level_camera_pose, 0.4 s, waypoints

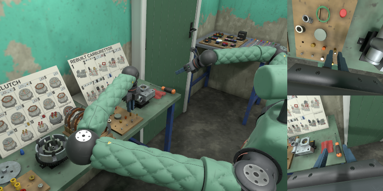R 235 610 1308, -62 62 49, 62 0 78, 48. L -57 728 1061, 0 100 0, 61 0 79, 15. Base. Camera 1626, 1 52 86, 100 -2 0
R559653577438562549562500578048 L486682515500600500561500579015 B500500500

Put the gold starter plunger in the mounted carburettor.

R559652577438561548562501579048 L486684515500600500561500579015
